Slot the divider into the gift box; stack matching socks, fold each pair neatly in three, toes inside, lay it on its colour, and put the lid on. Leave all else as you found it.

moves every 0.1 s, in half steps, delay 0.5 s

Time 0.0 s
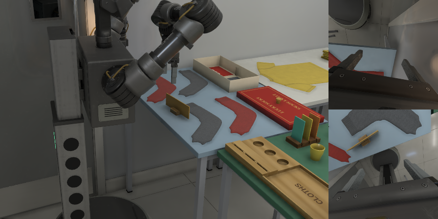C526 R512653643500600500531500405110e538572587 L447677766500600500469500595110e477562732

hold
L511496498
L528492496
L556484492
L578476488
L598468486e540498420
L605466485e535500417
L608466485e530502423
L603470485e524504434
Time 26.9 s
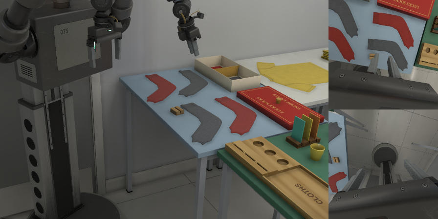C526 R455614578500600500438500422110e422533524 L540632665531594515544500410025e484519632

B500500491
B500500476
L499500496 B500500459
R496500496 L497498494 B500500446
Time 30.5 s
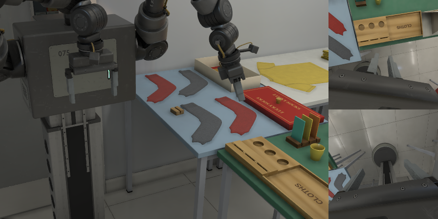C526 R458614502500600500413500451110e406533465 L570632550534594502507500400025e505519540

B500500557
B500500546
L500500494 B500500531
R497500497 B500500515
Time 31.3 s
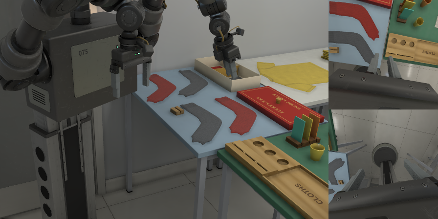C526 R482614517500600500435500424110e447533464 L570632602531594514541500409025e513518570

hold
hold
hold
hold
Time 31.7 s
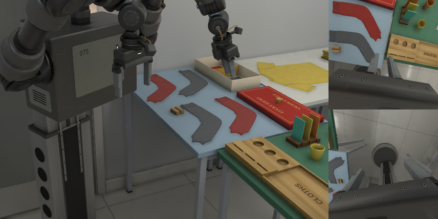C526 R483614518500600500436500423110e449533465 L570632603531594515543500410025e513519572

L500510524500504503520e522508504
L502520552498510504500e551516511
L503534586498516507500e583514549
L505542609500522508500
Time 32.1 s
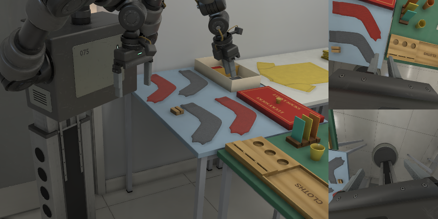C526 R483614518500600500436500423110e449533465 L570632604531594515543500410025e513519572

L503548625500524508500
L503548630500524508500
L502548632501524510500e573518659
L502548629502526509500e559526653
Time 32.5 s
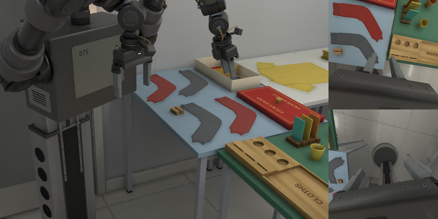C526 R483614517500600500436500423110e449534465 L570634609530595513539500408044e517520573

L502548626502526509500e545534641
L500548627504526510500e538542630
L499548629504526510500
L496550629504526510500
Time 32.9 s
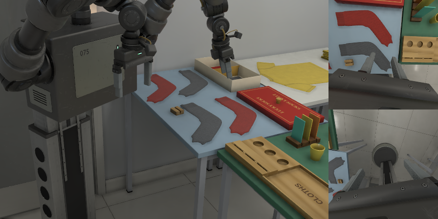C526 R483614518500600500436500423110e449534465 L571643633525596508524502403045e536522596

L482552625502526509500
L467554620505524509500e532570579
L446556612505524509500e527572573
L430558605505526509500e517570577
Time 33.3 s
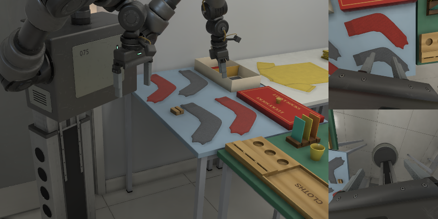C526 R483614518500600500436500423110e449534465 L571653658520598505507504400045e545528624

L422558599505526509500e501568586
L419558599505526509500
L418560600507526507500
L420558596507524507500e497586571
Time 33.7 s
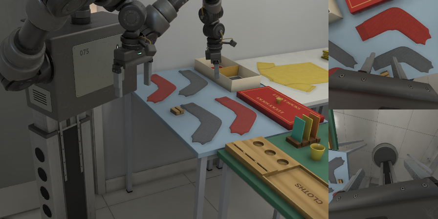C526 R483614518500600500436500423110e449533465 L567663682515599504489506401045e551539644

L424556592507524507500e499590561
L427552586507522507500
L442540570505518506500
L458528549503512503500
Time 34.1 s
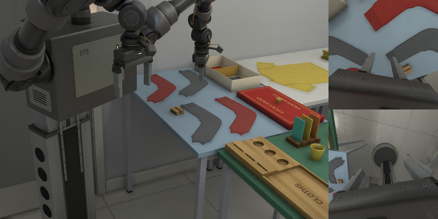C526 R483614518500600500436500423110e449533465 L552675702509599505472508404045e552553660

L478514526503508500500
L491506508
hold
hold
